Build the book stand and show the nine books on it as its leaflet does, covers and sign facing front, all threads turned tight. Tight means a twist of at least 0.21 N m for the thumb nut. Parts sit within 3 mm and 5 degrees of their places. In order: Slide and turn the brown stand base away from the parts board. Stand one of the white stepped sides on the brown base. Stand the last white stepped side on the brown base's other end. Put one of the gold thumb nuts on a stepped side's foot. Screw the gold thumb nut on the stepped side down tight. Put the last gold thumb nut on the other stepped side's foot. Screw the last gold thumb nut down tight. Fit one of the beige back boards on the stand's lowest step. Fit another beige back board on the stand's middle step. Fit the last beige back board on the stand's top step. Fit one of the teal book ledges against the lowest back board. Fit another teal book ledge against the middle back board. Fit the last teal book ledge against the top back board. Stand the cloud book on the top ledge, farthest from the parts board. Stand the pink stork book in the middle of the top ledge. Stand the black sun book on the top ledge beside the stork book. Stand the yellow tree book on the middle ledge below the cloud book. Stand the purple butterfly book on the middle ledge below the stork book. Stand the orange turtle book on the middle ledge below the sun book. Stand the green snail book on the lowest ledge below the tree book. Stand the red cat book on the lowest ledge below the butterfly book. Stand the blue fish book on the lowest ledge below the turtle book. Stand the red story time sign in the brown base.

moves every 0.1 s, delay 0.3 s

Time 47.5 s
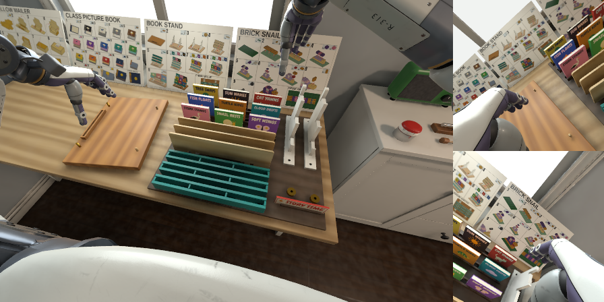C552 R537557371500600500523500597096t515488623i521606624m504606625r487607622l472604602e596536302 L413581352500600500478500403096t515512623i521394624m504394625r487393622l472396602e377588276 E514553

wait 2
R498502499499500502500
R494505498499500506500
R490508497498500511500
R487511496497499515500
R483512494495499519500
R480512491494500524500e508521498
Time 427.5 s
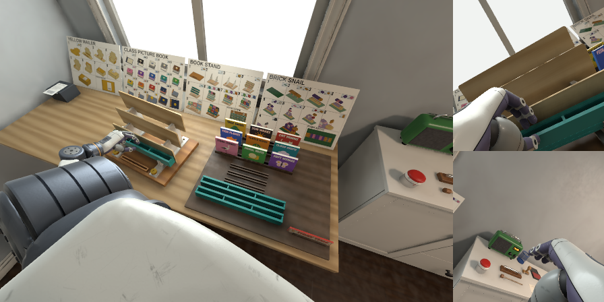C552 R651593267531585543549447569096t515488623i521606624m504606625r487607622l472604602e607583150 L398657381538584539468551420015t515468625i523438625m506438625r490459563l479461559e405615274 E537552

L501484497r500501501
L500496498
hold
hold
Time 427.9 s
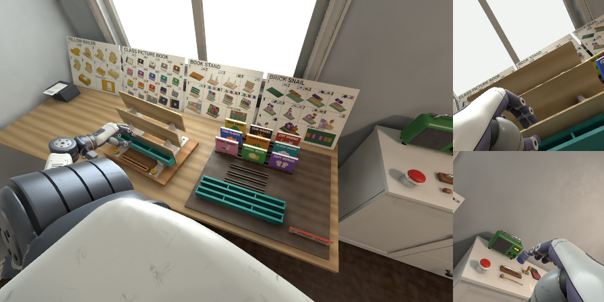C552 R651593267531585543549447569096t515488623i521606624m504606625r487607622l472604602e607583150 L398645381538584539467551421017t515469624i523438625m506438625r490459565l479461560e401611270 E537552

R500498500 L500499500
R500492500e500492500 L500492500e500492500
R500483500e500483500 L500484500e500483500
R500476500e500476500 L500476500e500477500
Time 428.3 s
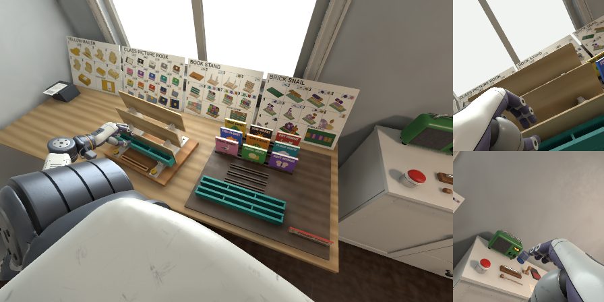C552 R651593267531585543549447569096t515488623i521606624m504606625r487607622l472604602e607583150 L398645380538584539468551421017t515469624i523438625m506438625r490460566l479461560e400611269 E537552

R500471500e501474500 L500472500e499475499
R500472500e501475500 L500472500e499475499
R500475500e500476500 L500475500e499476500
R500478500e500477500 L500477500e500477500
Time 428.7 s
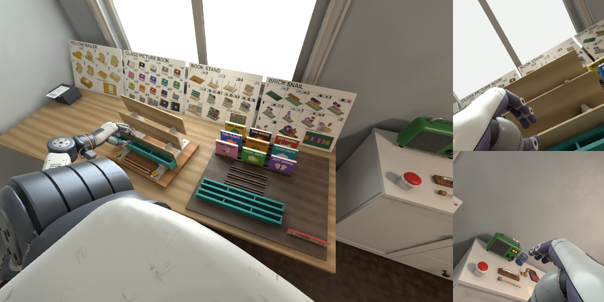C552 R651592267531585543549447569096t515488623i521606624m504606625r487607622l472604602e607584150 L398645380538584539468551421017t515469624i523438625m506438625r490460566l479461560e400612269 E537552

R500477500e500477500 L500477500e500477500
R500479500e499478500 L500479500e501478500
R500485500e498481500 L500485500e502480501
R500493500 Le502489501
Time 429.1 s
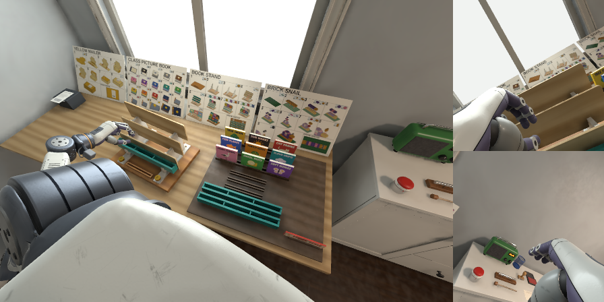C552 R651591267531585543549447569096t515488623i521606624m504606625r487607622l472604602e608583150 L398644380538584539468551421017t515469624i523438625m506438625r490460566l479461560e400612269 E537552

hold
R500501500
hold
hold
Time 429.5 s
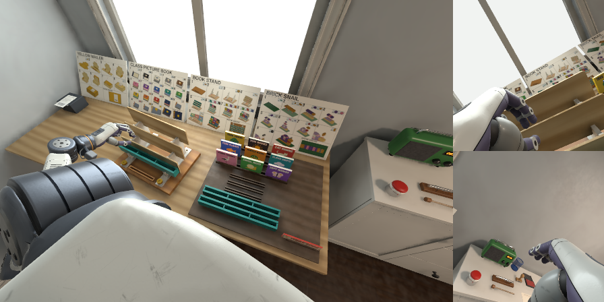C552 R651593267531585543549447569096t515488623i521606624m504606625r487607622l472604602e607583150 L398646380538584539468551421017t515469624i523438625m506438625r490460566l479461560e400611270 E537552

hold
Le490489497
Le481479495
Le476473496
L500500500e478474498
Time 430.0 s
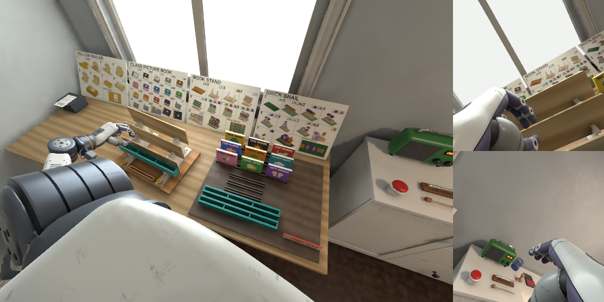C552 R651593267531585543549447569096t515488623i521606624m504606625r487607622l472604602e607583150 L398645380538584539468551421017t515469624i523438625m506438625r490460566l479461560e400611270 E537552

Le480474500
Le482474501
L503496498
L509488495500500501500
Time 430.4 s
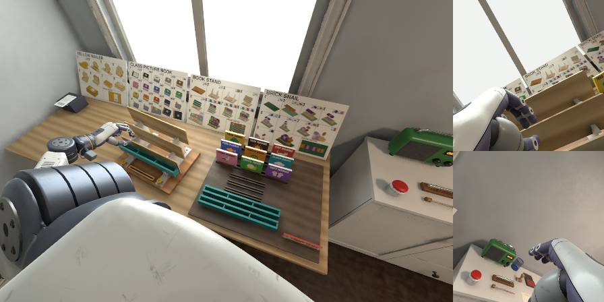C552 R651593267531585543549447569096t515488623i521606624m504606625r487607622l472604602e607583150 L398645380538584539468551421017t515469624i523438625m506438625r490460566l479461560e392602268 E537552

L520486489500499502500e499496480
L535496480500498504500e505503471
L546508474501498505500e507505467
L551515471501498505500e505500470
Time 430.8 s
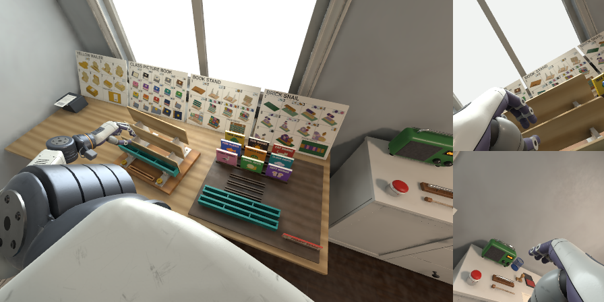C552 R651593267531585543549447569096t515488623i521606624m504606625r487607622l472604602e607583150 L400642379537584539467551420017t515469624i523438625m506438625r490460566l479461560e387594267 E537552

L552518471501498505500e501494477
L552519472500498505500e496487486
L552520472500498505500e488479500
L552518473501499505500e481470519
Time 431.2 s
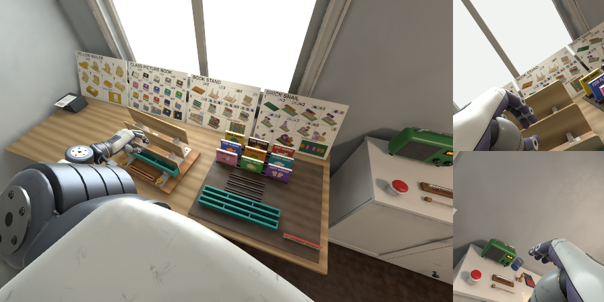C552 R651593267531585543549447569096t515488623i521606624m504606625r487607622l472604602e607583150 L418646370530586540466549420017t515469624i523438625m506438625r490460566l479461560e389594255 E537552

L553518472501499505500e480470535
L552518472501498505500
L550520471500497505500
L549518472500498505500
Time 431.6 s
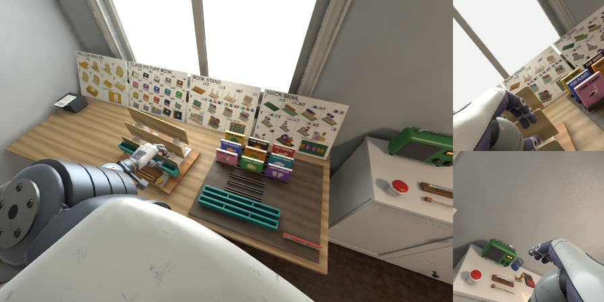C552 R651593267531585543549447569096t515488623i521606624m504606625r487607622l472604602e607583150 L439653359523588542465547419017t515469624i523438625m506438625r490460566l479461560e384586255 E537552

L551519471500498506500e514531515
L551519471500498506500e522542502
L552519471500498506500e529548492
L551518471500498505500
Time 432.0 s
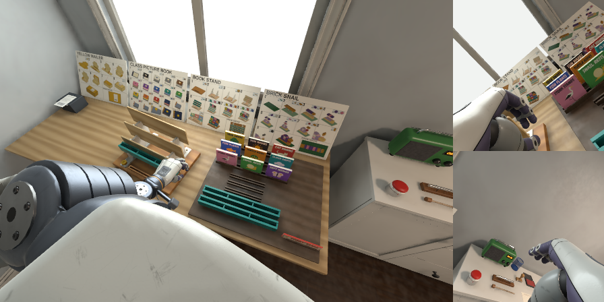C552 R651593267531585543549447569096t515488623i521606624m504606625r487607622l472604602e607583150 L459661347515589543464545418017t515469624i523438625m506438625r490460566l479461560e382585268 E537552

L552519471500498505500
L552520471500498505500
L552519472500499505500
L551519472501499505500
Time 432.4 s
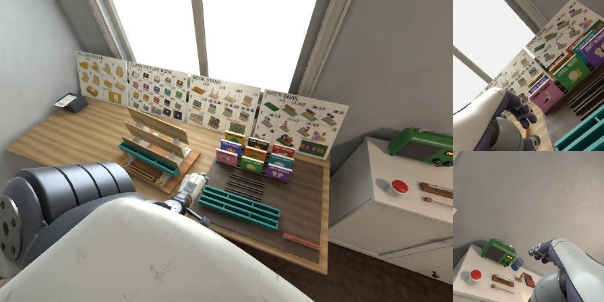C552 R651593267531585543549447569096t515488623i521606624m504606625r487607622l472604602e607583150 L480669336507590543463543417017t515469624i523438625m506438625r490460566l479461560e393603267 E537552

L549523473501498505500
L542530477500498504500
L530533484500499503500
L516531491
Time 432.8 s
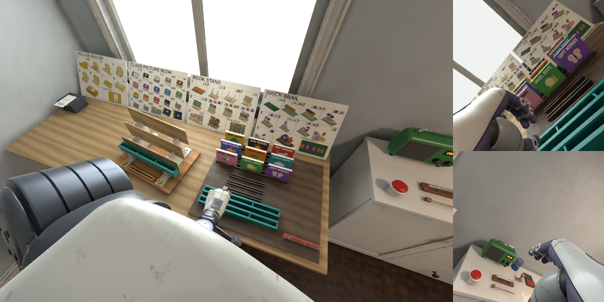C552 R651593267531585543549447569096t515488623i521606624m504606625r487607622l472604602e607583150 L500677325499590544462541417017t515469624i523438625m506438625r490460566l479461560e412619260 E537552

L505522496
L500511499
hold
hold
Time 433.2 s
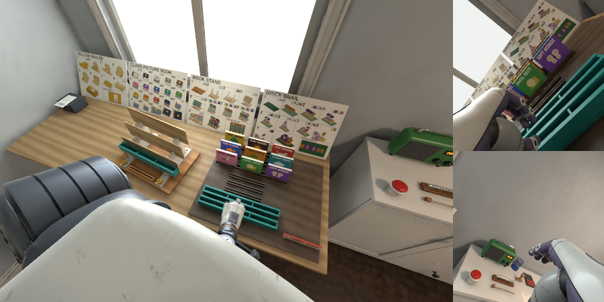C552 R651593267531585543549447569096t515488623i521606624m504606625r487607622l472604602e607583150 L510689320495589545462540416017t515469624i523438625m506438625r490460566l479461560e427627255 E537552

hold
L500507501
L500514501
L500517501
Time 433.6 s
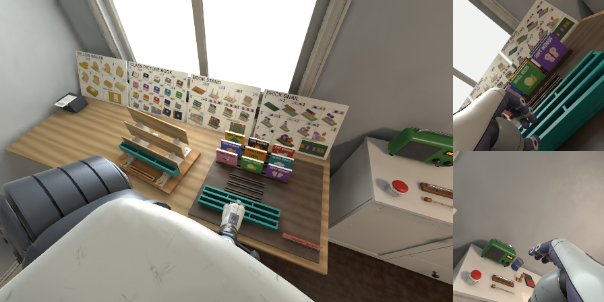C552 R651593267531585543549447569096t515488623i521606624m504606625r487607622l472604602e607583150 L511690319495589545462540416017t515469624i523438625m506438625r490460566l479461560e428628256 E537552

L500516500t500495500i500505500m500505500
L500515500499500500500
L500512500t500495500i500505500m500505500
L500507500t500495500i500501500m500501500
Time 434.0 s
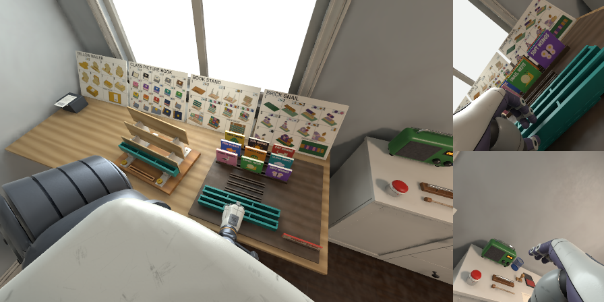C552 R651593267531585543549447569096t515488623i521606624m504606625r487607622l472604602e607583150 L511695320495589545462540416016t515469624i523438625m506438625r490460566l479461560e429628256 E537552

Lt501496499i500504499m500503499
Lt501489496i499508497m500508496r500500498l500499498
L500502499t502483492i498512495m499512494r500500497l501500497
Lt502481492i497513495m499512494r500500497l501500497
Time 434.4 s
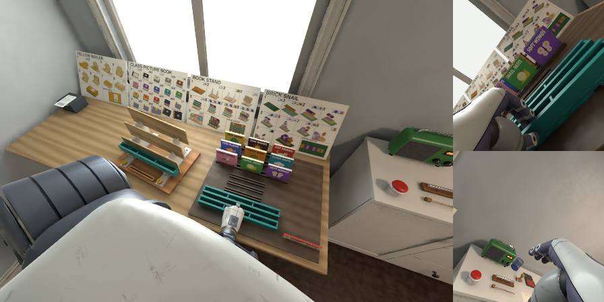C552 R651593267531585543549447569096t515488623i521606624m504606625r487607622l472604602e607583150 L511699320495590544462539416008t515463625i524440626m506440626r490460566l479461560e431629257 E537552

Lr500500497l501499497
Lt503482493r500500497l501500498
Lr500500497l500500498
Lr500500497l500500498
hold
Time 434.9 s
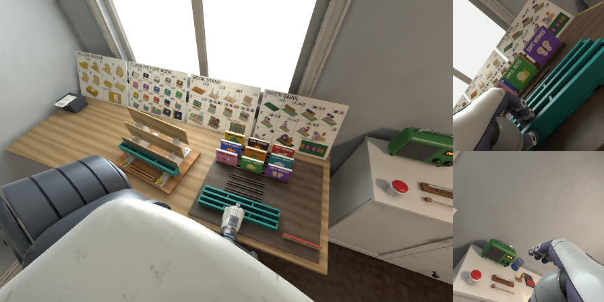C552 R651593267531585543549447569096t515488623i521606624m504606625r487607622l472604602e607583150 L511699320495590544462539416006t514462623i524441626m506441625r490460562l479460556e431629257 E537552

Lr500499498l500499498
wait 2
L499493498r499499499l500499499
L499485497
L499480498
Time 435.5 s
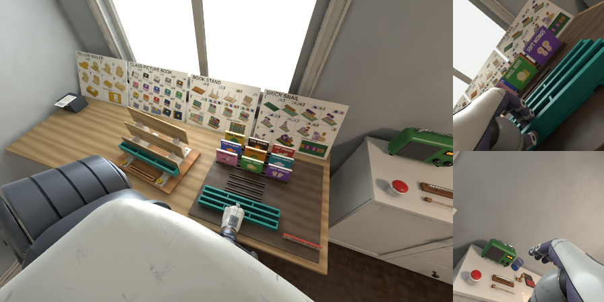C552 R651593267531585543549447569096t515488623i521606624m504606625r487607622l472604602e607583150 L511699320495590544462539416006t514462623i524441626m506441625r490459558l479459552e431629257 E537552

L499482498r500499499
L500488499
L500494500
hold
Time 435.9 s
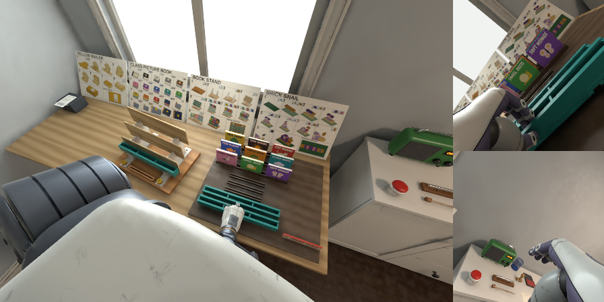C552 R651593267531585543549447569096t515488623i521606624m504606625r487607622l472604602e607583150 L511695319495590544462539416006t515463624i523442625m506442625r490458557l478458551e429628256 E537552

hold
hold
L499488501
L496476502
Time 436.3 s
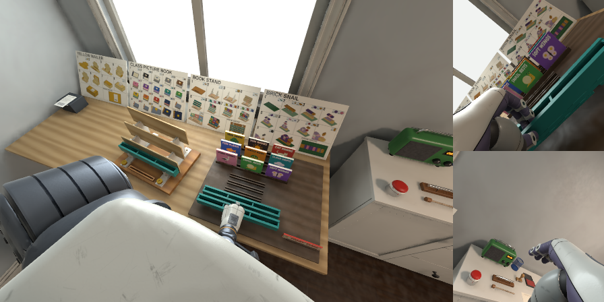C552 R651593267531585543549447569096t515488623i521606624m504606625r487607622l472604602e607583150 L510692319495590544462539416006t515463624i523442625m506442625r490458556l478458551e428628255 E537552

L488464507
L479459512
L468462519500501500500
L460469523500502500500
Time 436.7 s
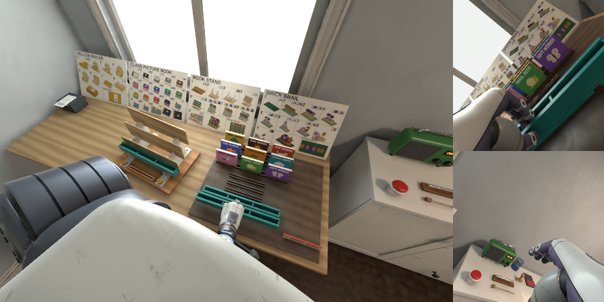C552 R651593267531585543549447569096t515488623i521606624m504606625r487607622l472604602e607583150 L509686319495590544462539416006t515463624i523442625m506442625r490458556l478458551e426627255 E537552

L455479527
L453484528501502500500
L452488529
L451489529501501500500e461462522
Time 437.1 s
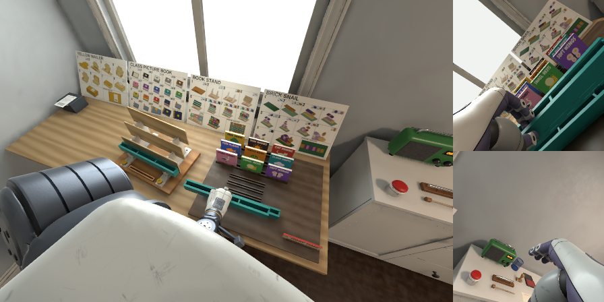C552 R651593267531585543549447569096t515488623i521606624m504606625r487607622l472604602e607583150 L496672327496590543460538417006t515463624i523442625m506442625r490458556l478458551e413620258 E537552

L451490529500501500500e465461520
L451491528500502500500e468459518
L450490529e471457517
L451490529500501501500e477458514
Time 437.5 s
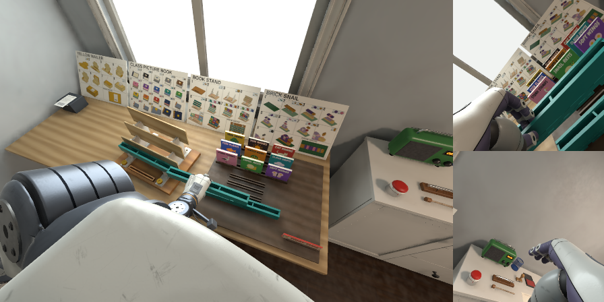C552 R651593267531585543549447569096t515488623i521606624m504606625r487607622l472604602e607583150 L477668338497590544459539418006t515463624i523442625m506442625r490458556l478458551e396607267 E537552

L452490529500501501500e481461510
L451490529501502501500e485465505
L451490528e488471499
L451490528500501500500e491477494
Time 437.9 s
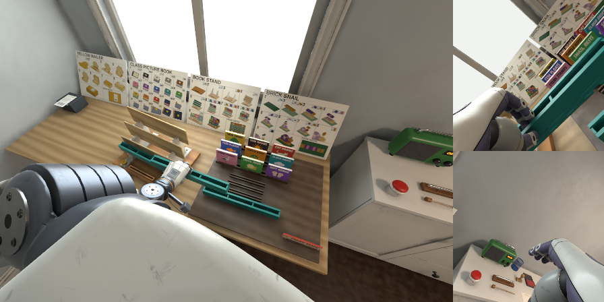C552 R651593267531585543549447569096t515488623i521606624m504606625r487607622l472604602e607583150 L457664350498590543457538418006t515463624i523442625m506442625r490458556l478458551e385590274 E537552

L451490529500501500500e495486489
L450490529500502501500e498495485
L450490529
L450490528501501501500
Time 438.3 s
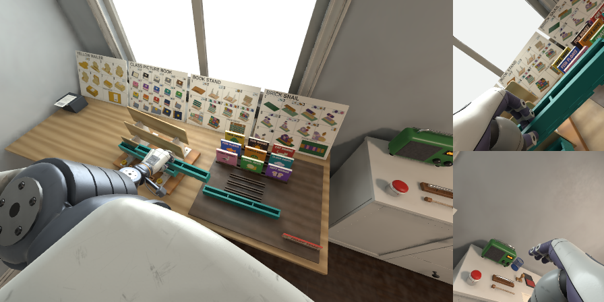C552 R651593267531585543549447569096t515488623i521606624m504606625r487607622l472604602e607582150 L437660361499590543455538419006t515463624i523442625m506442625r490458556l478458551e379577274 E537552

L451490529501501500500
L451492528500501500500
L455500527500501500500e512529501
L462509523e514531507
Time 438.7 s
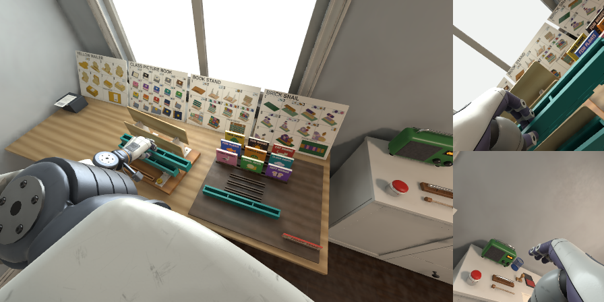C552 R651593267531585543549447569096t515488623i521606624m504606625r487607622l472604602e607583150 L417656372499590544452538421006t515463624i523442625m506442625r490458556l478458551e379577269 E537552

L475517515501501500500e515530508
L488518507t502482493r500499499e512523505
L497512501e507513502
Le503505501
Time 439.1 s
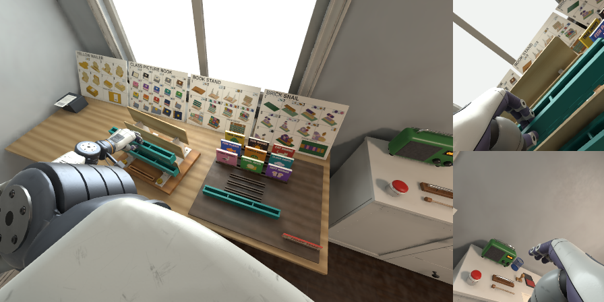C552 R651593267531585543549447569096t515488623i521606624m504606625r487607622l472604602e607583150 L400657382500590544451538421006t515463624i523442625m506442625r490458556l478458551e384588268 E537552

hold
hold
hold
L505502508499500500500
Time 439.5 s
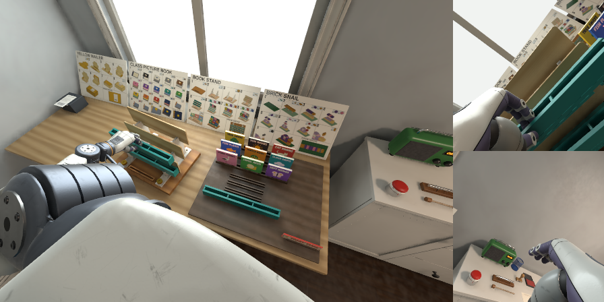C552 R651593267531585543549447569096t515488623i521606624m504606625r487607622l472604602e607583150 L398662383500590544451538422006t515463624i523442625m506442625r490457556l478458551e387594270 E537552

L509504517
L513505523
L513507523
L511507519500500501500
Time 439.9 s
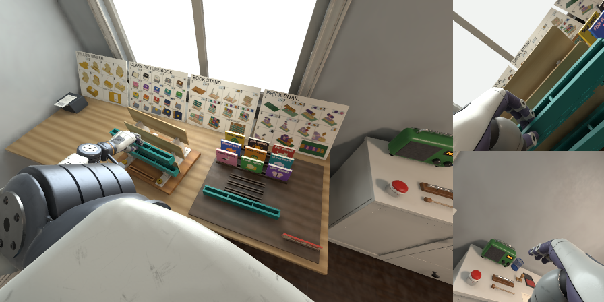C552 R651593267531585543549447569096t515488623i521606624m504606625r487607622l472604602e607583150 L399663385500590543451538422006t515463624i523442625m506442625r490457556l478458551e387594271 E537552

L507508512
L503504506
hold
L500499500
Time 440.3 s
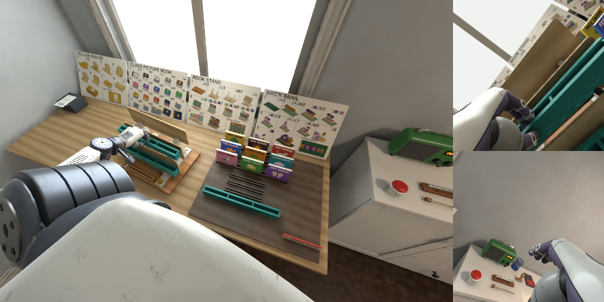C552 R651593267531585543549447569096t515488623i521606624m504606625r487607622l472604602e607583149 L404666393499590543451537421006t515463624i523442625m506442625r490457556l478458551e389596280 E537552

hold
hold
L500500500
L500502499501500499500
L501503499502500499500
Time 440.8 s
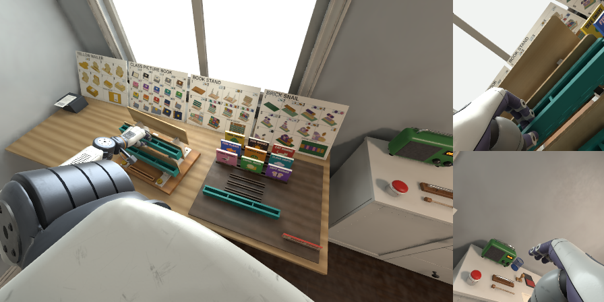C552 R651593267531585543549447569096t515488623i521606624m504606625r487607622l472604602e607583150 L404667394499590543451537421006t515463624i523442625m506442625r490457556l478458551e390598282 E537552

L501503499502499499500
L501502500502499499500
L500503500
L500504500501500499500
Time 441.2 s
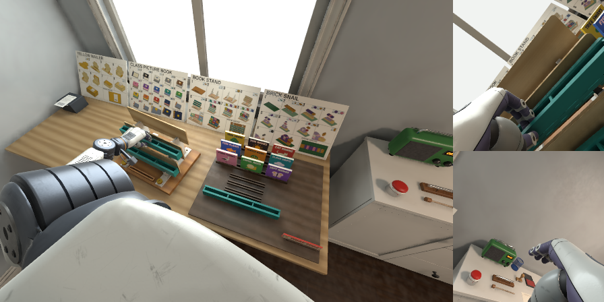C552 R651593267531585543549447569096t515488623i521606624m504606625r487607622l472604602e607583150 L404668394500590544451539422006t515463624i523442625m506442625r490457556l478458551e391600281 E537552

L500504500
L500504500
L500504499501500500500
L500504498
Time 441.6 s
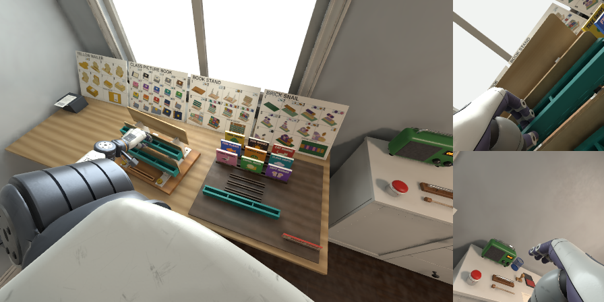C552 R651593267531585543549447569096t515488623i521606624m504606625r487607622l472604602e607583150 L404669394501589546452540422006t515463624i523442625m506442625r490457556l478458551e394603280 E537552

L501502499
L501500500
L500500500
L499500500
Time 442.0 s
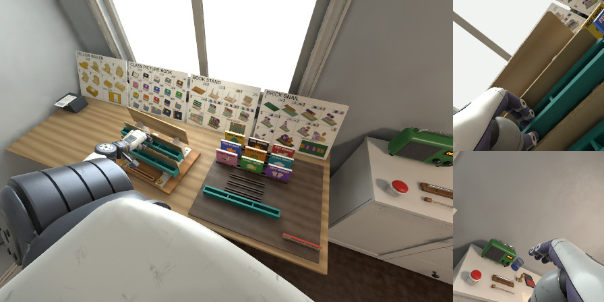C552 R651593267531585543549447569096t515488623i521606624m504606625r487607622l472604602e607583150 L404671394501589546452541422006t514463624i523442625m506442625r490457556l478458551e396605280 E537552

L498500500
hold
L500501499
L501501499
L500503498
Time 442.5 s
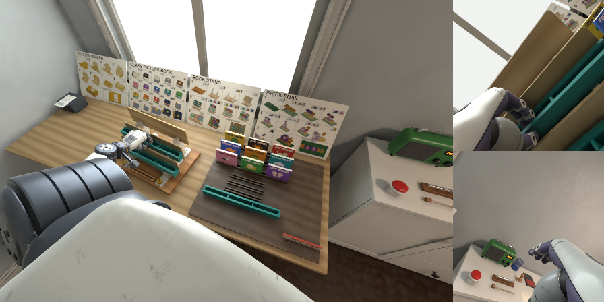C552 R651593267531585543549447569096t515488623i521606624m504606625r487607622l472604602e607583150 L404671394501589546452541423006t514463624i523442625m506442625r490457556l478458551e396606280 E537552

hold
L500502498
hold
hold
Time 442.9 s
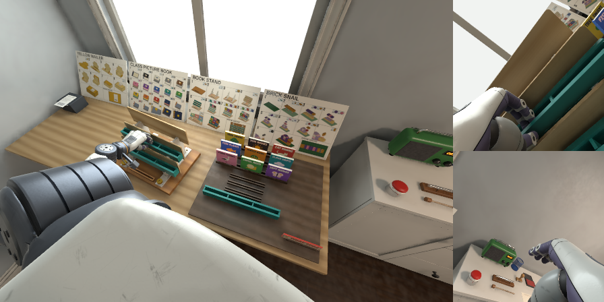C552 R651593267531585543549447569096t515488623i521606624m504606625r487607622l472604602e607583150 L404672394501588547452541423006t514463624i523442625m506442625r490457556l478458551e397606280 E537552

L500501498t501491497i499506498m500506497
L500500498t500501500i500501500m500501500
L500499498t500502500i500498500m500498500
L500498498t500503500i500497500m500497500
L500498498
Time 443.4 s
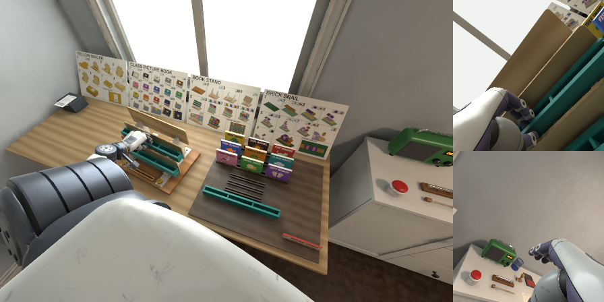C552 R651593267531585543549447569096t515488623i521606624m504606625r487607622l472604602e607583150 L404672394501588547452542423006t514463624i524442626m506442625r490457556l478458551e397607280 E537552

hold
hold
Li500501499m500501499
hold
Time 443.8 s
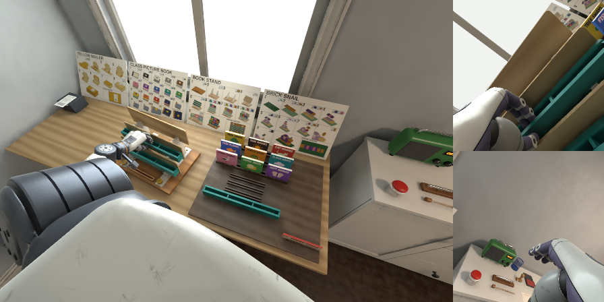C552 R651593267531585543549447569096t515488623i521606624m504606625r487607622l472604602e607583150 L404671393501588547452541423013t514466624i524438626m506438626r490457556l478458551e396606279 E537552

hold
Li499501500
hold
Li499502500
